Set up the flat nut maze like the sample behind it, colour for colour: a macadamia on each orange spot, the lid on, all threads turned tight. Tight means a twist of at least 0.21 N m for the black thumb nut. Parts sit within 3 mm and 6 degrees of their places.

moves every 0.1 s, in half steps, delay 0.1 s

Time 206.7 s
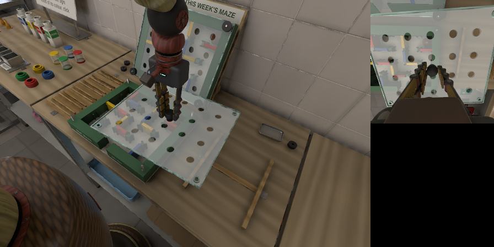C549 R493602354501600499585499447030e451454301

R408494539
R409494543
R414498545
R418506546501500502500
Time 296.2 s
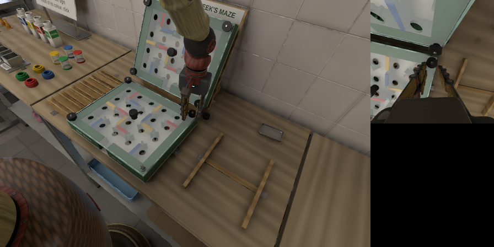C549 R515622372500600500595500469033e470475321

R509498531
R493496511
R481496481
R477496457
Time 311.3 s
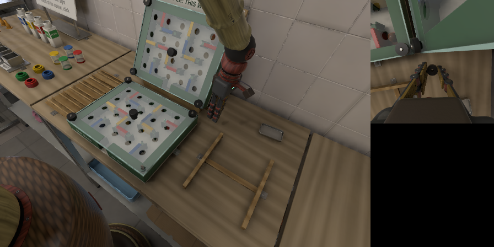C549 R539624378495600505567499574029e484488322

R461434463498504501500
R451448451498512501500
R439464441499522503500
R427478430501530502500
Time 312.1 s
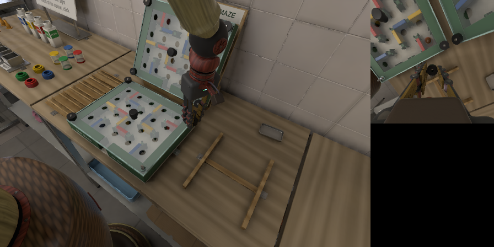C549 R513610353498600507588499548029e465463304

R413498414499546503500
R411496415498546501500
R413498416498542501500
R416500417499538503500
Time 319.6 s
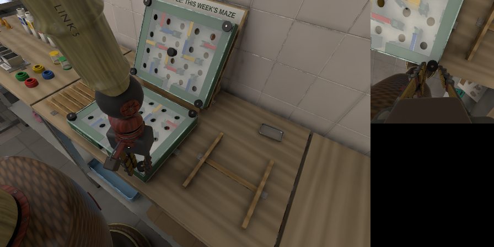C549 R475622314499600501598501478032e451455292

R518498521
R521500537
R515498537
R503496527
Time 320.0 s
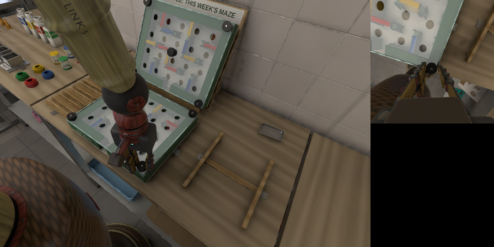C549 R478622318498600500598502478033e453456294

R491496510
R480496479
R477496457
R480496448
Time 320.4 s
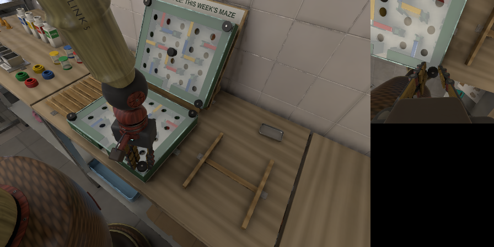C549 R477622319500600501598501479034e452455295

R491496461
R503496490
R518498521
R521500537
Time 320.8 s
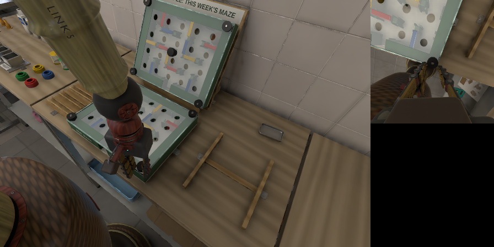C549 R476622314499600501598501478032e452455292

R515498537
R502498525
R490496508
R480496479
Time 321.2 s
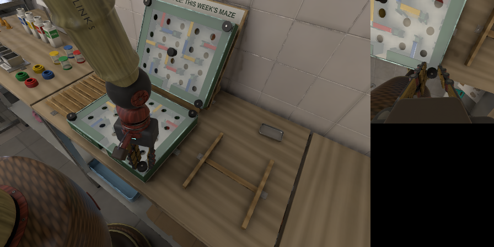C549 R478622321499600500598501478032e453456296

R478496457
R480496450
R491496461
R502494489
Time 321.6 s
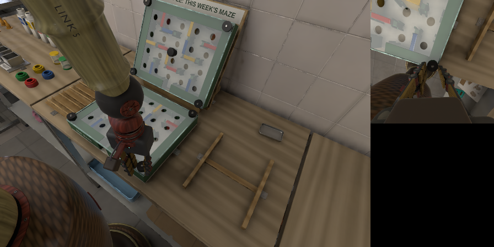C549 R475622314499600501598501479032e451455292

R518498521
R521500537
R515500537
R503498527
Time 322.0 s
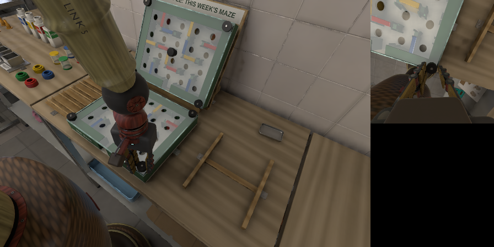C549 R478622318498600500598502478033e453456294

R490496508
R480496479
R477496457
R480498450
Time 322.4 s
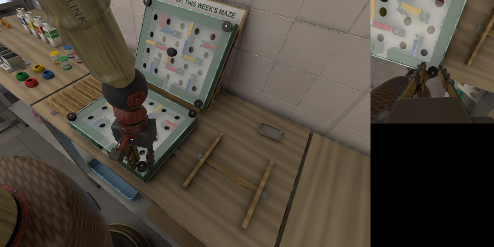C549 R477622319500600501598501479034e452455295

R491498461
R503498490
R518498521
R520498538
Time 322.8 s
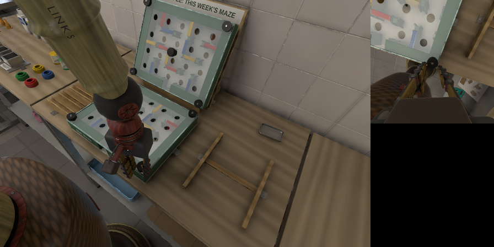C549 R476622314499600501598501478032e452455292

R515498537
R502498525
R490498508
R480498479
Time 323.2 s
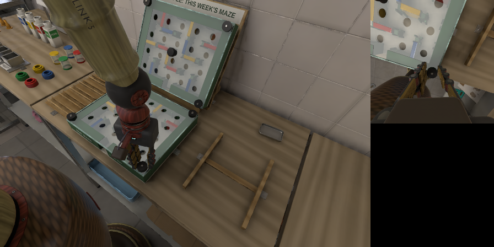C549 R478622321499600500598501478032e453456296

R477496457
R480496450
R491496461
R503498490
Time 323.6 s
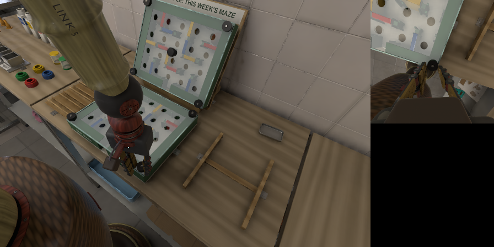C549 R475622314499600501598501479032e451455292

R518498521
R521500537
R515498537
R502498525
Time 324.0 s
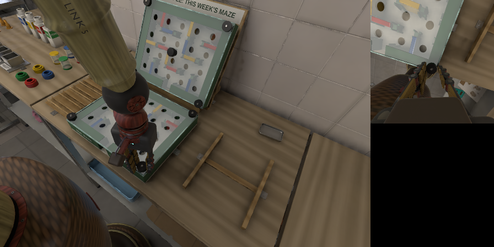C549 R478622318498600500598502478033e453456294

R490496508
R480496479
R477496457
R480496450
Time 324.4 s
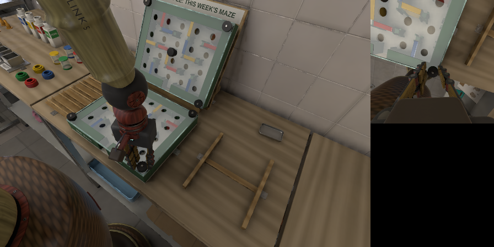C549 R477622319500600501598501479034e452455295

R490496459
R493498475
hold
hold
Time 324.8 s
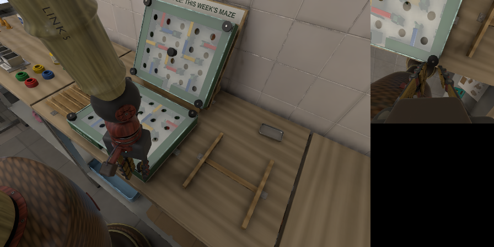C549 R475622312499600501598501479032e451454291

hold
R508496512e492508501
R516496526
R519498536
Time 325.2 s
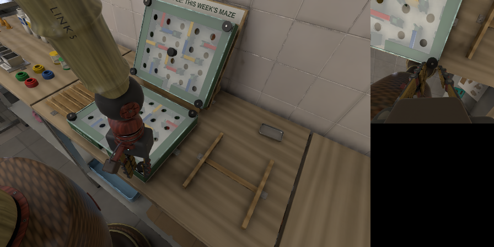C549 R476622314499600500598501478032e451455291

R515496537
R503498527
R491498510
R480498479
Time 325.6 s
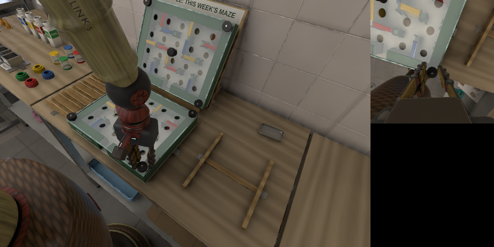C549 R478622321499600500598501478032e452457294

R477496457
R480496448
R491496461
R500498489
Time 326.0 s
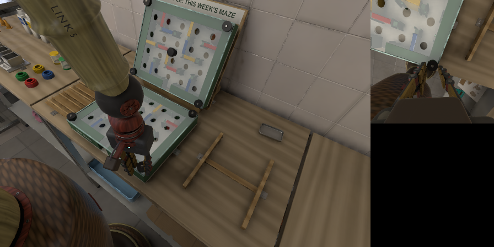C549 R475622314499600501598501478032e450455291

R516498522
R520500538
R514500535
R502498525
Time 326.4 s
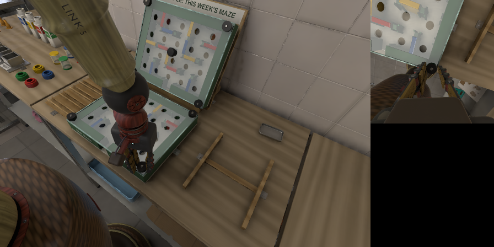C549 R478622318498600500598502479033e451456293

R490496508
R480496479
R477496457
R480498450
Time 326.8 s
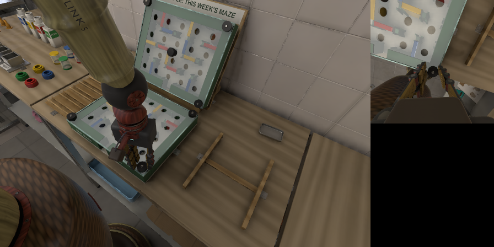C549 R477622319500600501598500479034e450456294

R489498462
R503498490
R518498521
R521500535
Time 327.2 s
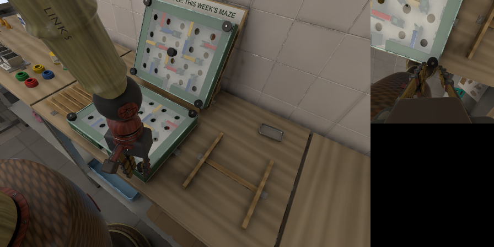C549 R476622314499600501598501478032e450455290

R514498535
R500496525
R491496510
R480496479
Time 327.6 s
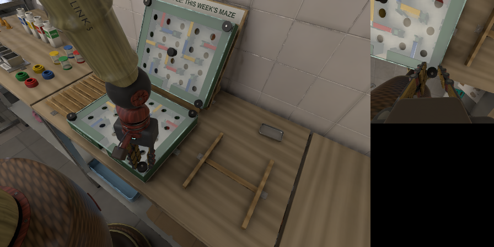C549 R477622321499600500598501478032e451457294

R477496457
R480498448
R491498461
R503498490
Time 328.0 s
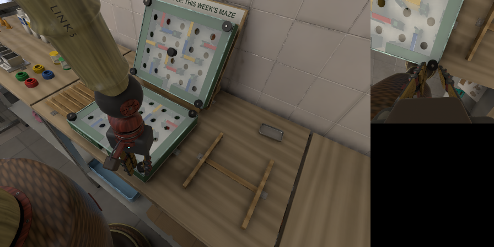C549 R475622314499600501598501478032e449455291

R518498521
R519500536
R513498538
R500496525
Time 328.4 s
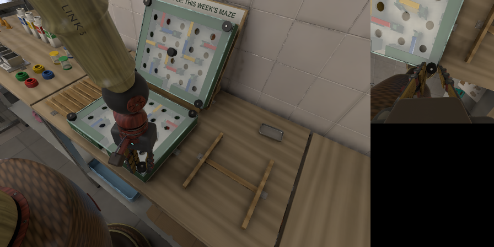C549 R478622318498600500598502478033e451456293

R490496508
R480496479
R477496457
R480498448
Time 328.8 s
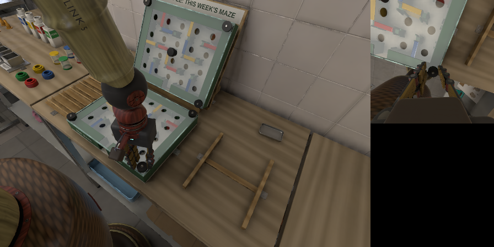C549 R477622319500600501598500479034e450456294

R489500455
R501500485
R515498518
R520498538
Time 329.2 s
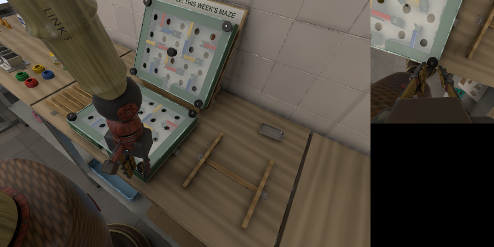C549 R476622314500600501598501479032e450455290

R513500536
R503498527
R491496510
R478496480
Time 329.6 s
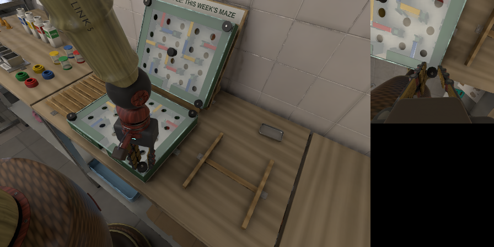C549 R478622321499600500598501479032e452457295

R477496457
R480496448
R489498455
R501500485
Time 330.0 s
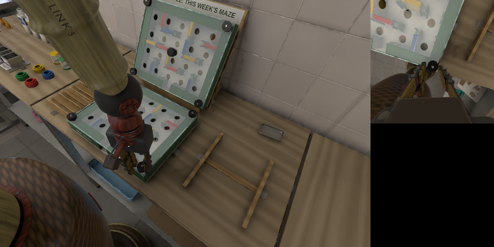C549 R476622315500600502598500479033e449455291

R514500516
R518498532
R509498526498498501500
R500496513500484500500
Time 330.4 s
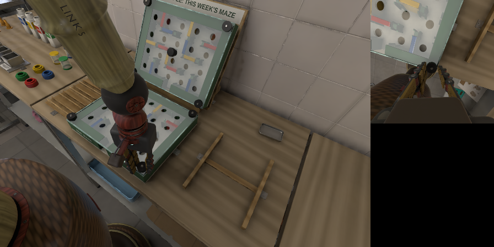C549 R477622318499600500598501479033e451456293

R494496500502470499500
R493496492502462499500
R495498493502462499500
R496498495500476500500
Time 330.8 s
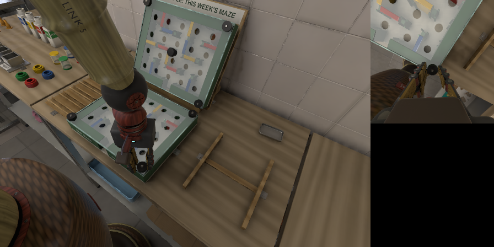C549 R477622318499600500600501500032e451456293

hold
hold
R497498497501502502467
hold
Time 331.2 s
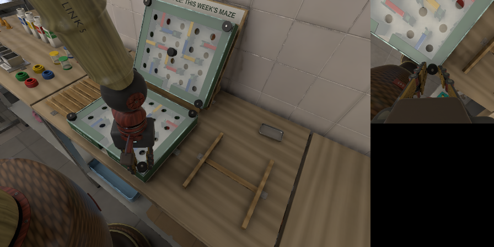C549 R477622318499600500600501507033e450456293

R497498497500502500500
R497498497500504500500
R495498498500510500500
R495498498500516500500
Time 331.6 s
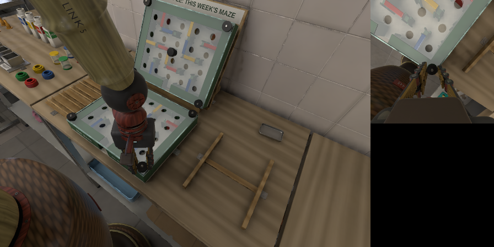C549 R477622318499600500600501505030e451456293

R495498498501520502500
R496498499501520502500
R496498499501514502500
hold
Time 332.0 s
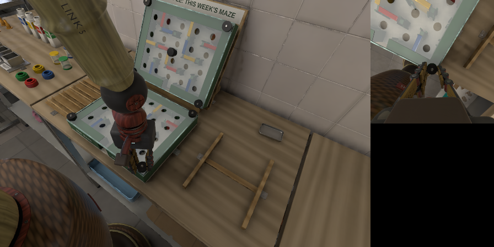C549 R477622318499600500600501494029e451456293

hold
R497498499500500500500
hold
hold
hold
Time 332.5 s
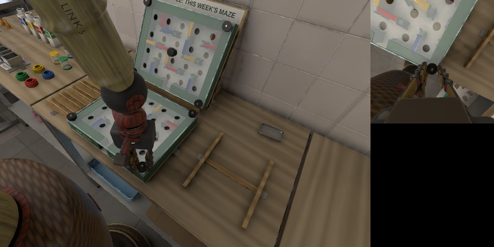C549 R477622318499600500600501493029e451456293

R499498498
hold
hold
hold
R499498498500500500531
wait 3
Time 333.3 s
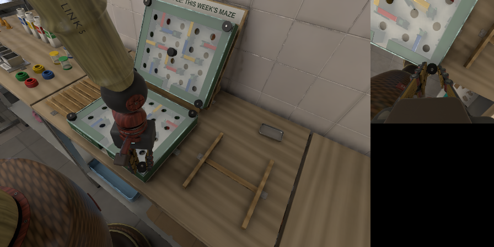C549 R477622318499600500600501493029e451456293

hold
hold
R499496498
hold
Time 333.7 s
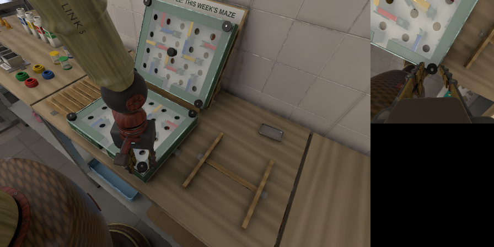C549 R477622318499600500600501493048e451456293

hold
R497486499500502500500
R497466499
R498442501500502500500
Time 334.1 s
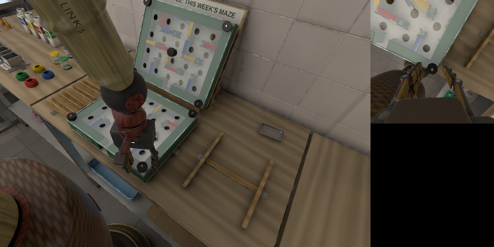C549 R477621318499600500600501493060e450456292

R501424502
R505414507
R509412514
R513418519
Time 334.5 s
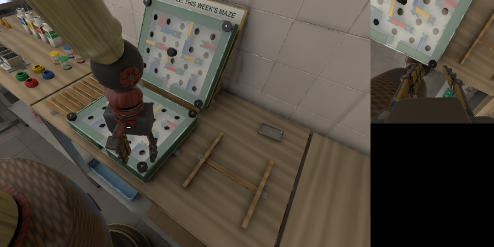C549 R477607319500600500600500492060e440448284

R516428522
R515444520
R513460512
R509476507
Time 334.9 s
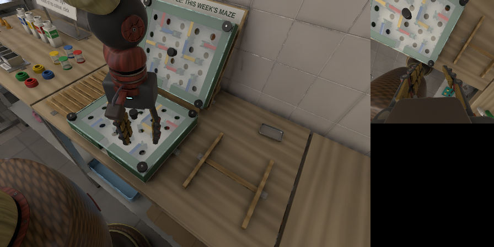C549 R480593323500600500600500492060e433443278

R503488501
hold
hold
hold
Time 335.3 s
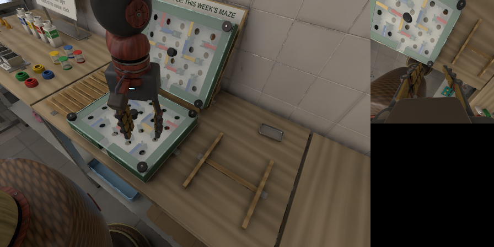C549 R481590325499600500600501492060e432442278

hold
hold
hold
hold
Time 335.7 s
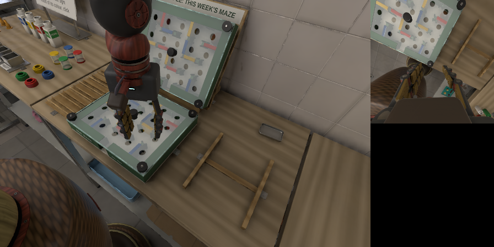C549 R481590324499600500600501492060e432442278

hold
hold
hold
hold
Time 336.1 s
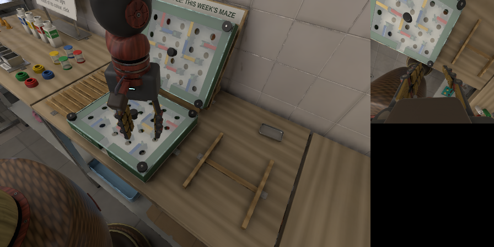C549 R481590325499600500600501492060e432442278

done
